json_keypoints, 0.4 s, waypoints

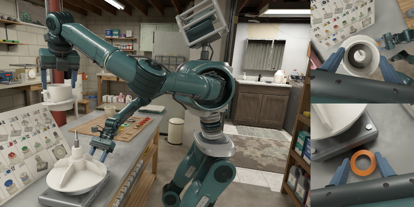R 521 135 21, 29 64 -71, 91 -41 0, 57. L 586 279 401, 24 -35 -91, -82 -57 0, 79. Base. Camera 262 960 507, -1 -97 -22, -100 0 5
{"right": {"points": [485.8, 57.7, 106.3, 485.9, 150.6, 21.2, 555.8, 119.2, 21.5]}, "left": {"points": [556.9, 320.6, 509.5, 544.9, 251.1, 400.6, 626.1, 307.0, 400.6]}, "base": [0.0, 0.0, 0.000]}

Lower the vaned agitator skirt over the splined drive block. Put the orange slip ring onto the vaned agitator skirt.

{"right": {"points": [486.5, 51.6, 197.0, 496.6, 142.2, 112.2, 555.8, 111.5, 112.6]}, "left": {"points": [556.4, 320.6, 510.4, 548.3, 253.7, 401.6, 621.8, 304.3, 401.6]}, "base": [-0.1, 0.1, 0.000]}
